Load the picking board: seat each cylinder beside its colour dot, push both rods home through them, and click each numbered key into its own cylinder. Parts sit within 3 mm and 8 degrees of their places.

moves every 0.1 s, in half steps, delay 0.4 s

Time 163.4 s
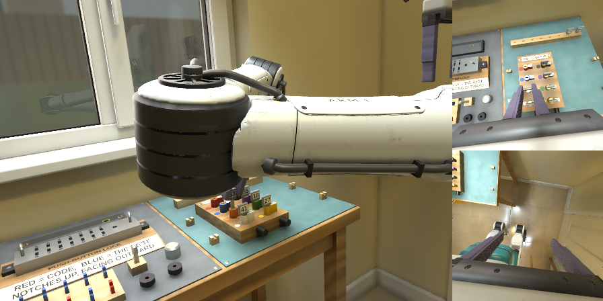C512 R629508437500600500584500554128e697471446 L499559409475589538584500555023e493508312

L500512500
L500522500
L500530500
L500534500
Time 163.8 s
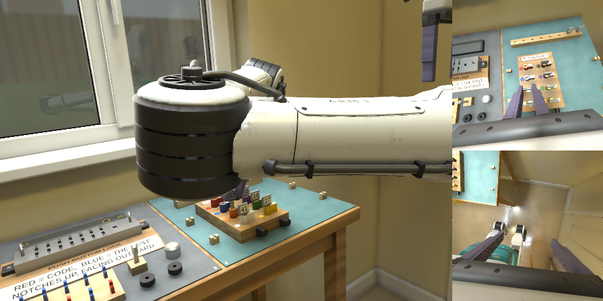C512 R629508437500600500584500554128e697471446 L498559409475589538584500555023e493508312

L500526500
L501514499
L501508499
L501502499
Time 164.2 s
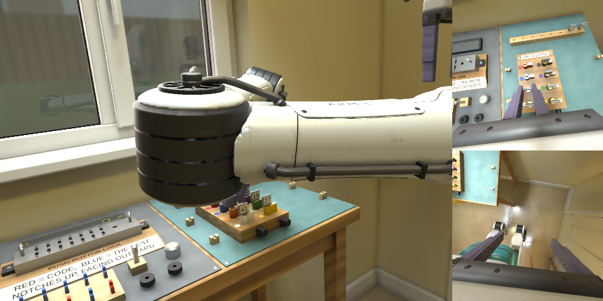C512 R629508437500600500584500554128e697471446 L498563409475589538584500555023e493509311

hold
hold
L500502500500500500510
L500502500500500500504
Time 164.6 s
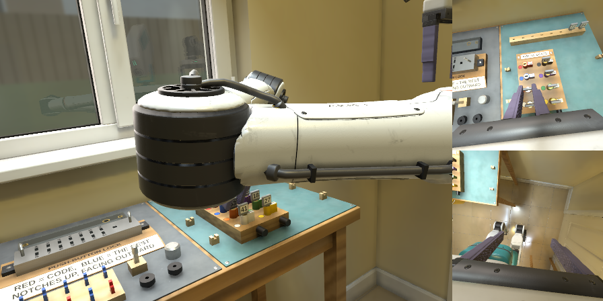C512 R629508437500600500584500554128e697471446 L499564409474589538583500555023e493510311

hold
hold
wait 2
L500494500
L500468500
